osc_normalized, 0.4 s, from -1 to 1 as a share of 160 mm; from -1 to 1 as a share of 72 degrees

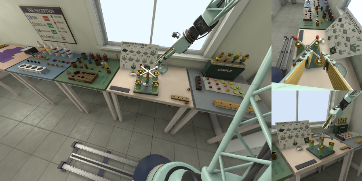R 759 210 259, 9 58 -81, 99 -15 1, 38. Base. Camera 56 229 660, 64 16 -75, 25 -97 0

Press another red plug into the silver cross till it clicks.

[0.000, -0.567, -0.229, -0.134, -0.005, 0.268, 0.57, 0.000, 0.000, 0.000]
